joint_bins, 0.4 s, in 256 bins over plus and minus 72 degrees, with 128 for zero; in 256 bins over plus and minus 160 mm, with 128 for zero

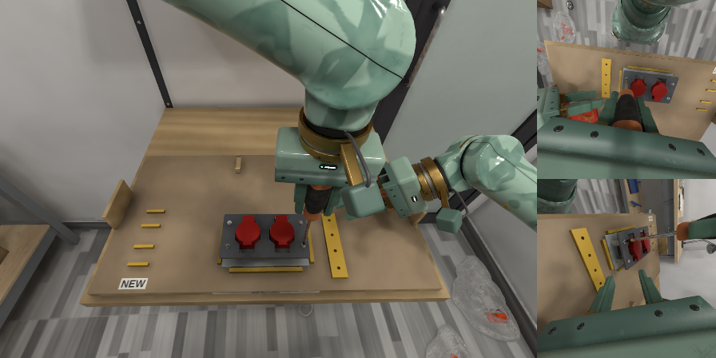R joints 34 55 -33 118 126 -78 59, 401 -145 120, -1 82 -57, -2 57 82, 42. L joints 139 -4 -115 103 149 -71 101, 349 -66 206, 1 0 -100, 10 99 0, 30. Torso joints 318. Base. Head 0 50. Camera 150 -1 500, 64 0 -77, 0 -100 0

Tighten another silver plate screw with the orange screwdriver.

128 128 128 128 128 128 128 97 124 128 129 128 123 127 175 0 129 128 128 128 128 128
